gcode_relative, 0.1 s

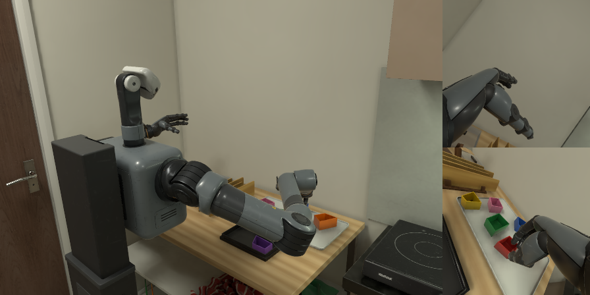R 590 -232 106, 1 9 -100, 86 51 5, 16, tips 16 31 124, 25 63 125, 6 63 125, -13 40 67. L 521 341 388, 49 -87 -8, -84 -45 -32, 96, tips 17 13 122, 29 -106 123, 6 -107 125, -18 -107 121. Base. Camera -517 -899 795, 69 66 -31, 68 -73 -3

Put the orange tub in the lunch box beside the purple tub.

T1 G91 G1 X12.2 Y-1.9 Z0.4 A-2.0 B-1.3 C3.4 S15.9
